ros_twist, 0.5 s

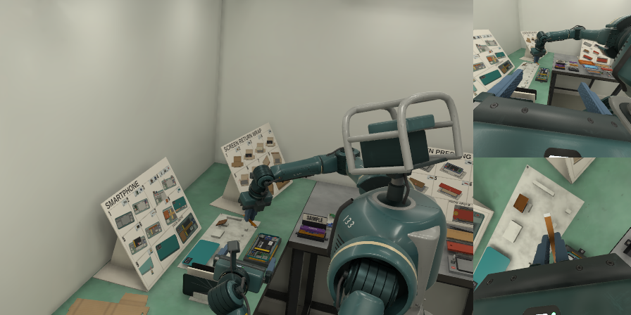R 498 -418 73, 25 -25 -94, -71 -71 0, 11. L 346 109 255, 5 -99 -10, -99 -4 -10, 110. Base. Camera 67 1150 936, 28 -89 -36, -94 -32 6

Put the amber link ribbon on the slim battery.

right_twist: {linear: {x: -0.076, y: 0.074, z: -0.004}, angular: {x: -0.01, y: 0.00, z: -0.69}}
right_gripper: {position: 0.009}
left_twist: {linear: {x: 0.000, y: 0.000, z: 0.000}, angular: {x: 0.00, y: 0.00, z: 0.00}}
left_gripper: {position: 0.110}
cmd_vel: {linear: {x: 0.000, y: 0.000}, angular: {z: 0.000}}
